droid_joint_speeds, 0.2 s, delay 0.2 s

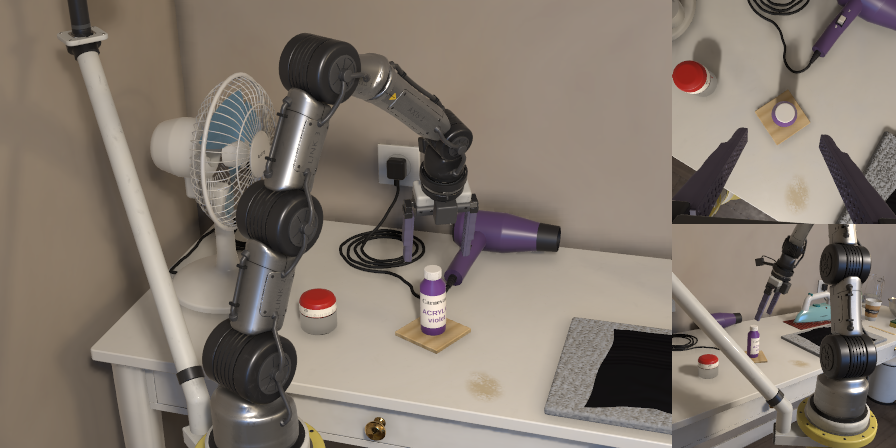R joints -16 22 -4 112 24 40 113, 412 181 173, 14 31 -94, 91 -40 0, 80. Camera -479 -1092 981, 44 78 -44, 86 -51 -5

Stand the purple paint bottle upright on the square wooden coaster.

[0.00, 0.00, 0.00, 0.00, 0.00, 0.00, 0.00, 0.00]
